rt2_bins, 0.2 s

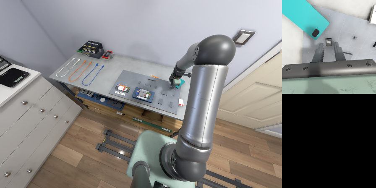R 554 95 46, 0 0 -100, -94 -34 0, 26. Base. Camera -3 174 707, 50 18 -85, 34 -94 0

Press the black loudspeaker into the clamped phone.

0 128 128 128 128 129 127 196 128 128 128
